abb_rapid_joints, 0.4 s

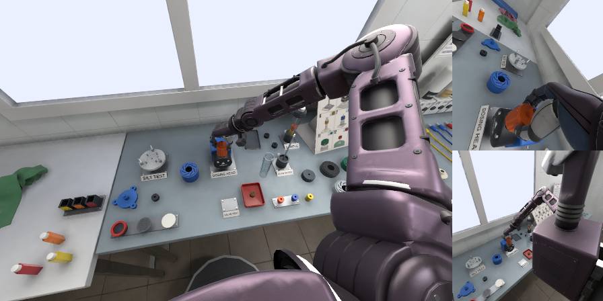R joints 113 39 -146 104 92 -10 10, 507 -131 135, 0 -1 -100, 65 76 0, 33, tips 12 15 104, 20 61 105, 5 61 106, -9 34 49, -18 34 44. Torso joints 765. Base. Head -18 52. Camera 124 -24 619, 58 -19 -79, -31 -95 0
MoveAbsJ [112.6,39.2,-146.4,103.9,91.9,-9.9,10.2], vmax, fine, tool0;
g_MoveTo 33.3;
Set_thumb [12.1,15.0,104.4];
Set_index [19.6,61.2,105.4];
Set_middle [4.7,60.6,105.7];
Set_ring [-8.5,33.7,49.4];
Set_little [-18.2,33.8,44.2];
Set_torso [765.2];
Set_base [0.0,0.0,0.0];
Set_head [-17.9,52.0];

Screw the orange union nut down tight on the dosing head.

MoveAbsJ [106.1,45.4,-134.1,109.1,57.6,-25.0,48.7], vmax, fine, tool0;
g_MoveTo 18.7;
Set_thumb [14.1,33.3,100.7];
Set_index [19.4,52.2,103.5];
Set_middle [4.6,50.9,102.4];
Set_ring [-8.5,34.7,48.1];
Set_little [-18.1,34.9,42.8];
Set_base [-0.1,0.0,0.0];
Set_head [-17.9,51.9];
